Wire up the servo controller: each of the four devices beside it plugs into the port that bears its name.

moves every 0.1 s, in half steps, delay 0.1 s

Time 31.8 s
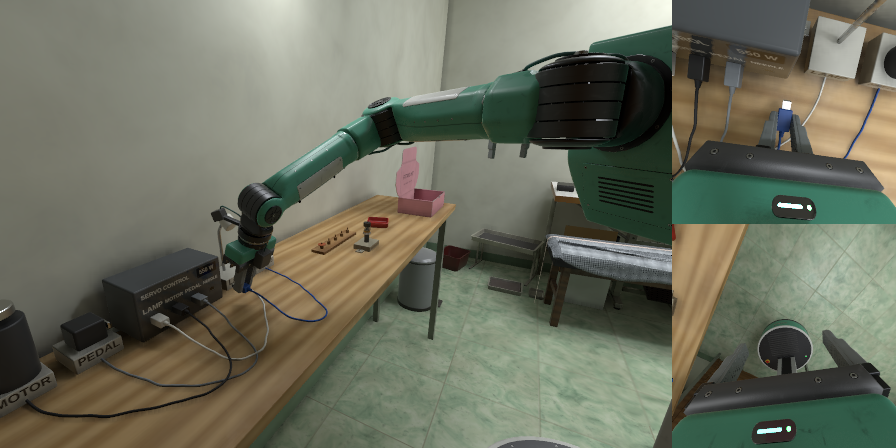C518 R636531519501600499597500525110e728487505 L444593419471594517549499587019e528502458

L475500490
L486498500
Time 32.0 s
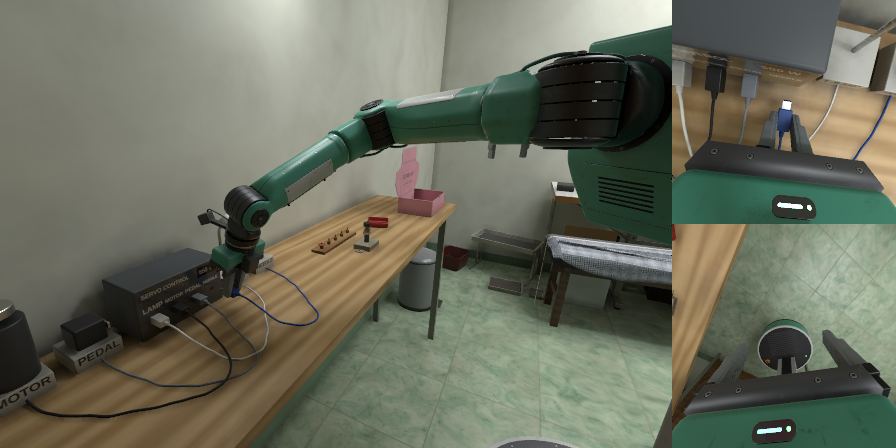C518 R636531518501600499597500525110e728487505 L440594416471594517549499587019e524503455

L493496503
hold
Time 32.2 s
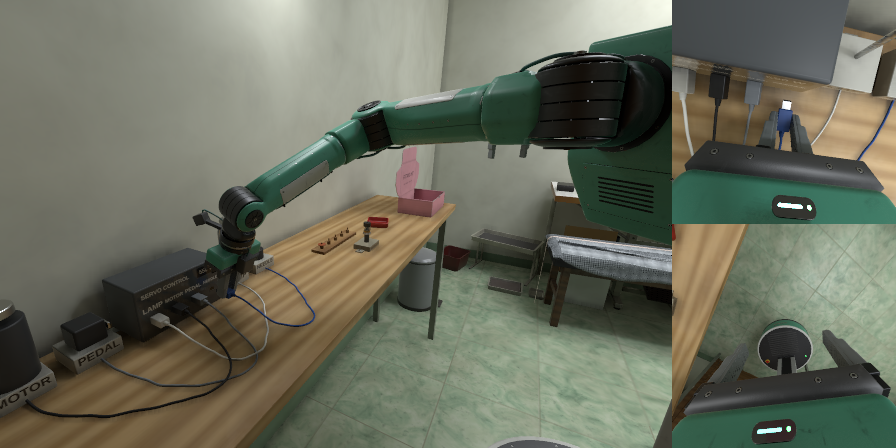C518 R636531519501600499597500525110e728487505 L438594416471594517549500587019e523504454

hold
hold
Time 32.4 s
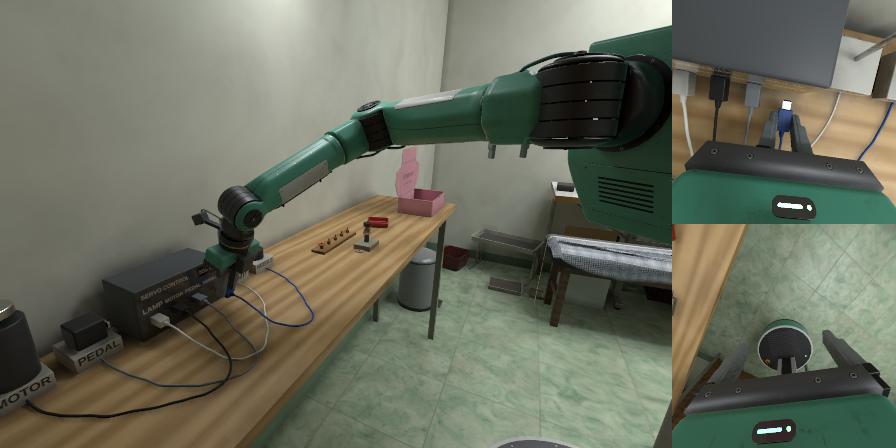C518 R636531519501600499597500525110e728487505 L437594416471594517549500587019e523504453

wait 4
L493498500
L483500503502502501500
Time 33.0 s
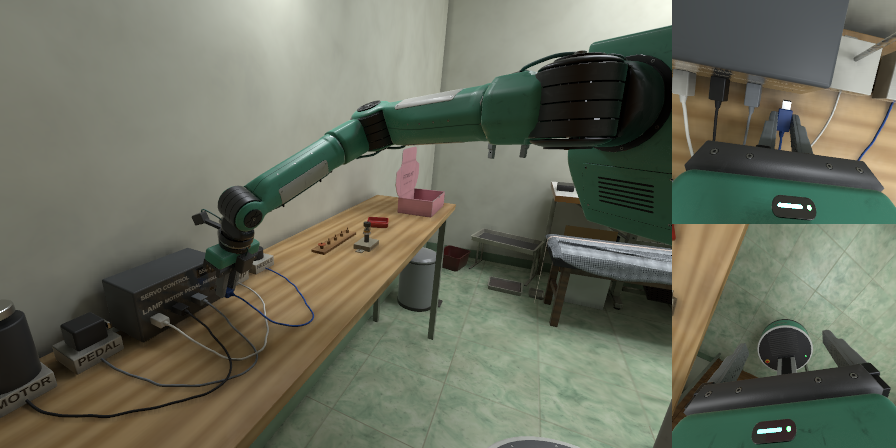C518 R636531519501600499597500525110e728487505 L437594417471594517549500587019e523504454

L482500505
L486498507
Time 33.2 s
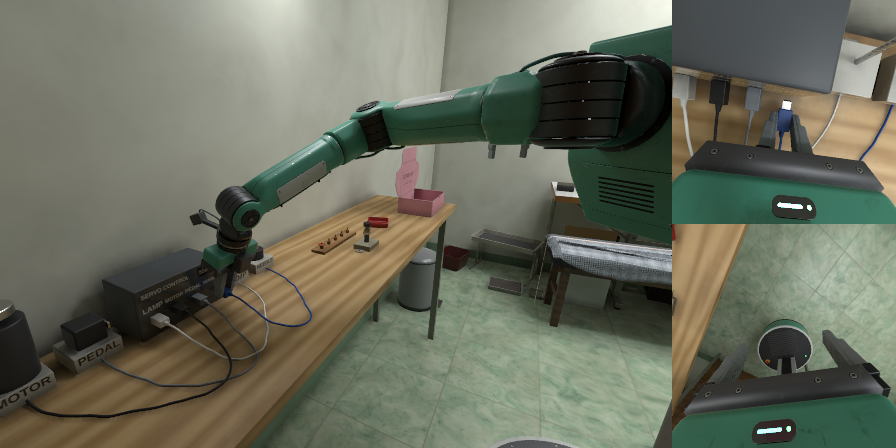C518 R636531519501600499597500525110e728487505 L435594417471594517550499587019e522504453

L487496506
L487496506
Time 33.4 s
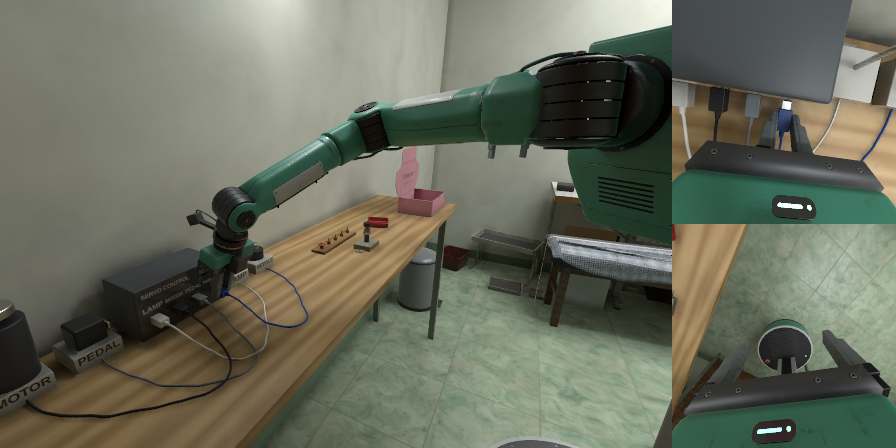C518 R636531518501600499597500525110e728487505 L434594418471594518550499587019e521504452

L484496509499500502500
L482496509
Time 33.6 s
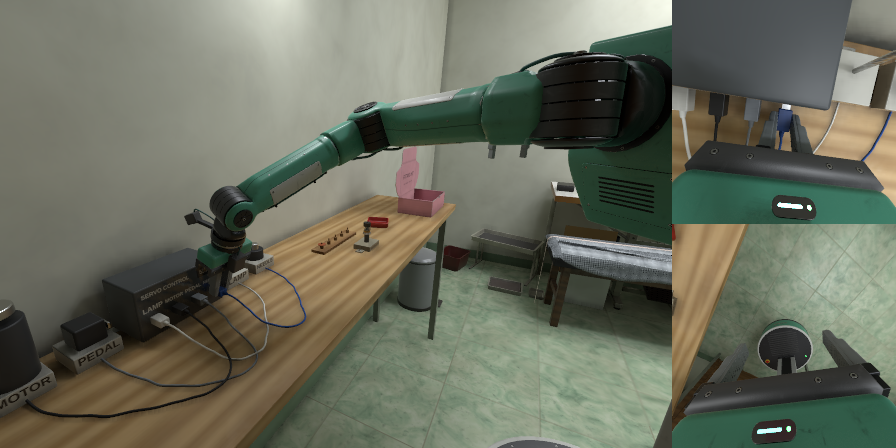C518 R637531519501600499597500525110e728487505 L433594419471594518550499587019e520505451

L482496509
L481498511
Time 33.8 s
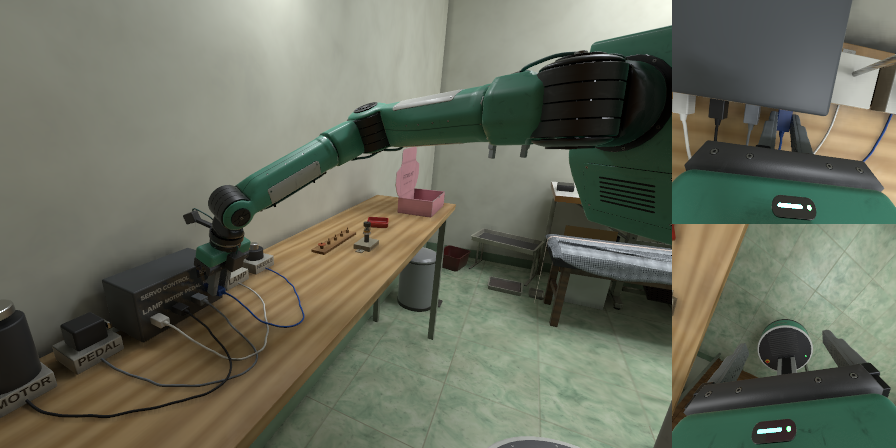C518 R637531518501600499597500525110e728487505 L432594419472594517550500587019e520505451

hold
hold
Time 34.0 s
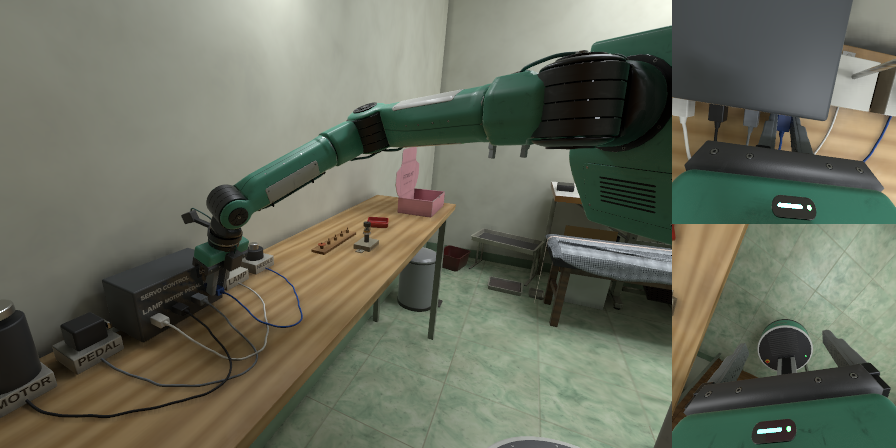C518 R637531518500600499597500525110e728487505 L431594419472595517550500587019e520505451

hold
L494498501
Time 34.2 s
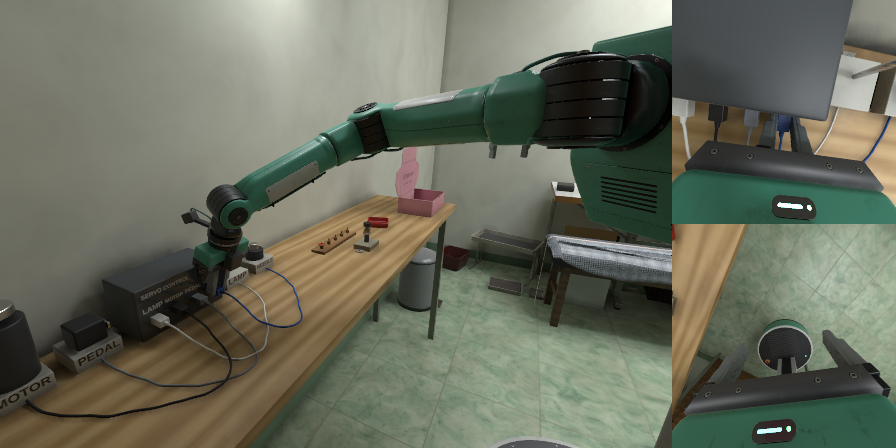C518 R637531518500600499597500525110e728487505 L431594419472595516550500587019e520505451

L504498498
L505498496
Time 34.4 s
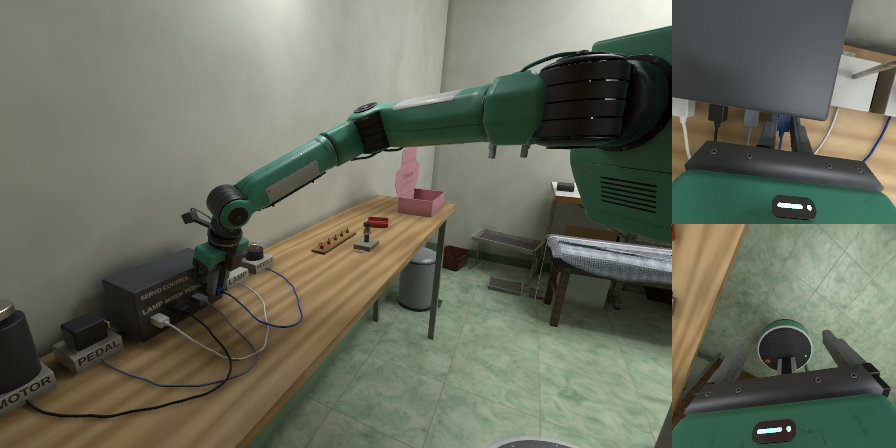C518 R637531519501600499597500525110e728487505 L431594419472594517550500587019e520505451

hold
hold
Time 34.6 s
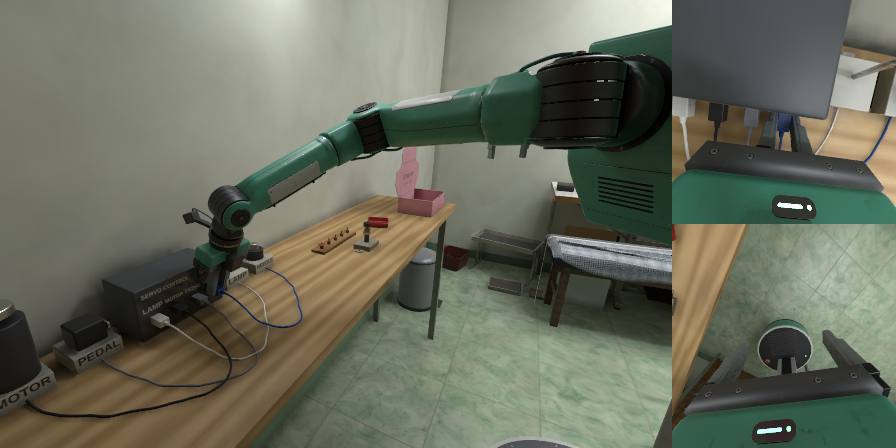C518 R636531519501600499597499525110e728487505 L431594419470594517550500587019e520505451

hold
hold
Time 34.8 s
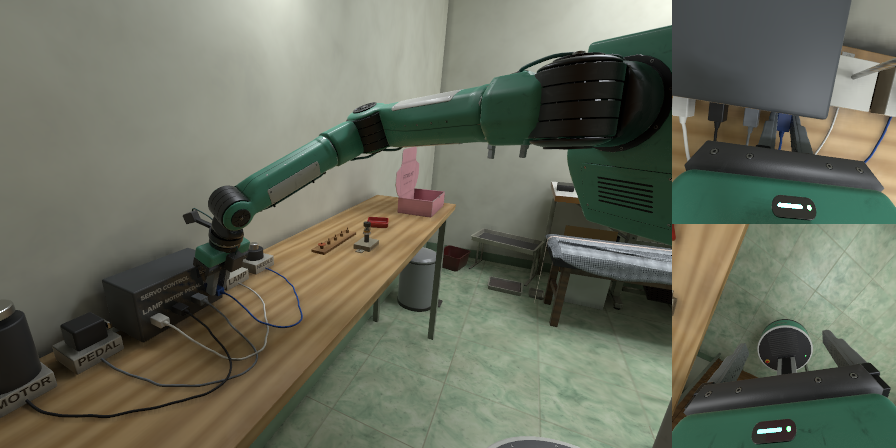C518 R636531519501600499597500525110e728487505 L431594419470594517550500587019e520505451

hold
L504496498500500500521
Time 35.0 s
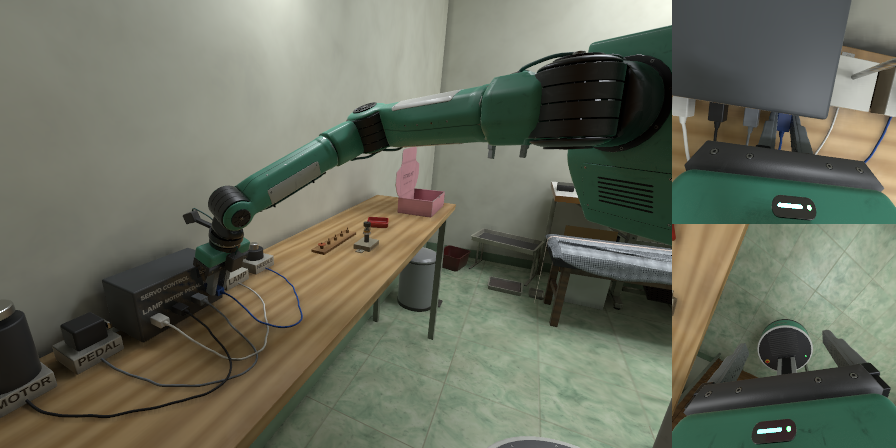C518 R636531519501600499597500525110e728487505 L431594419470594517550500587019e520505451

hold
L504496498
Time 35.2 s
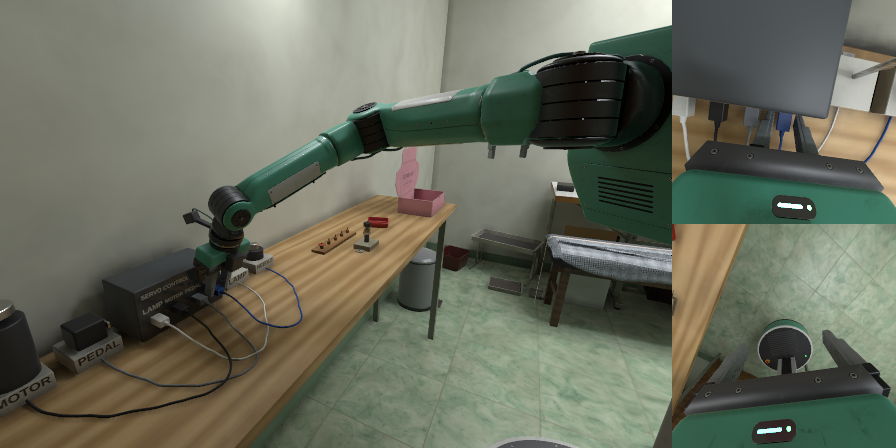C518 R636531519501600499597500525110e728487505 L431594419470594517550500587039e521505451

hold
L507486497
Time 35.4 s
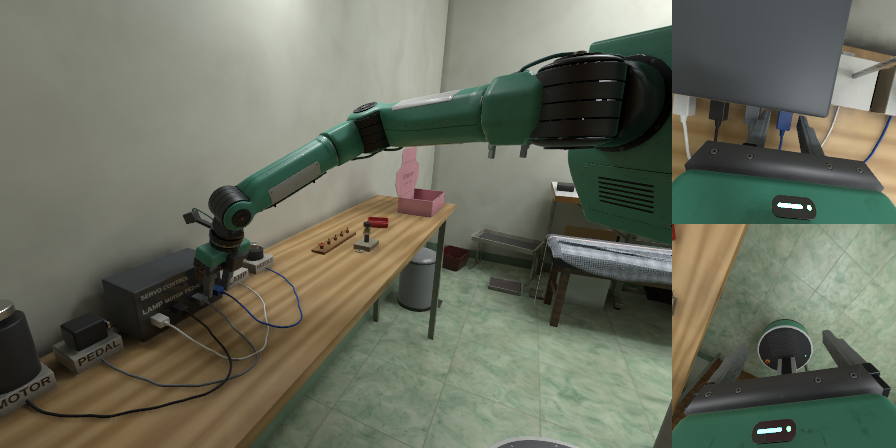C518 R636531518501600499597500525110e728487505 L431594419470594517550500587040e521505451

L514468493
L524446485
